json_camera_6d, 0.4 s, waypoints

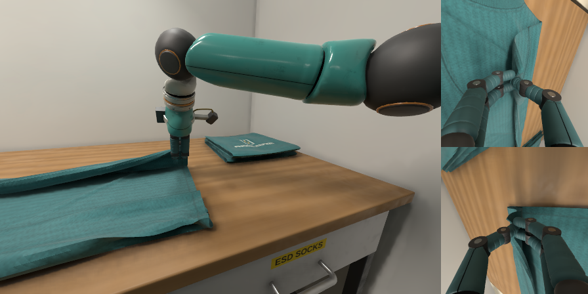R -110 10 420, -19 66 73, 20 75 -63, 0, tips 0 -2 141, 12 6 144, -12 6 144. L -559 40 172, -19 67 71, -29 -73 62, 0, tips 0 4 142, 12 -7 145, -12 -7 145. Base. Head 0 15. Camera 182, 0 -97 -26
{"right": {"position": [-0.110, 0.010, 0.420], "rotation": [0.960, -0.028, 0.277, 0.204, 0.750, -0.630], "gripper": 0.000, "thumb": [0.000, -0.002, 0.141], "index": [0.012, 0.006, 0.144], "middle": [-0.012, 0.006, 0.144]}, "left": {"position": [-0.559, 0.040, 0.172], "rotation": [-0.939, 0.092, -0.331, -0.289, -0.732, 0.617], "gripper": 0.000, "thumb": [0.000, 0.004, 0.142], "index": [0.012, -0.007, 0.145], "middle": [-0.012, -0.007, 0.145]}, "base": [0.000, 0.000, 0.000], "head": [-0.001, 0.263]}

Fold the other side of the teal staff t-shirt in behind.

{"right": {"position": [-0.109, 0.025, 0.418], "rotation": [0.959, -0.024, 0.281, 0.189, 0.794, -0.578], "gripper": 0.000, "thumb": [0.000, 0.016, 0.130], "index": [0.012, -0.011, 0.136], "middle": [-0.012, -0.010, 0.136]}, "left": {"position": [-0.551, 0.078, 0.164], "rotation": [-0.942, 0.087, -0.324, -0.266, -0.781, 0.564], "gripper": 0.000, "thumb": [0.000, -0.016, 0.130], "index": [0.012, 0.011, 0.135], "middle": [-0.012, 0.011, 0.136]}, "base": [0.000, 0.000, 0.000], "head": [-0.001, 0.263]}
